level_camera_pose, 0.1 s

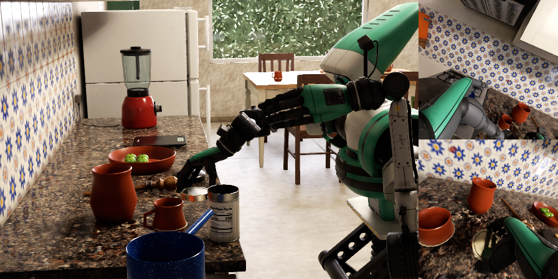R -47 496 1511, -20 94 -27, -89 -6 46, 78, tips 16 2 125, 21 94 125, 4 94 125, -12 89 121, -27 90 109. L 152 217 1191, -61 44 66, 77 17 61, 96, tips 15 12 123, 21 -106 124, 4 -106 125, -13 -107 122, -28 -104 102. Camera 570, 0 23 97, 100 2 0
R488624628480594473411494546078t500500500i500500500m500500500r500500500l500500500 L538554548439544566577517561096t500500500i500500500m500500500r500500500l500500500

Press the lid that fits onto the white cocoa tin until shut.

R491612623481594472410494543063t501535496i499479500m501488499r500494500
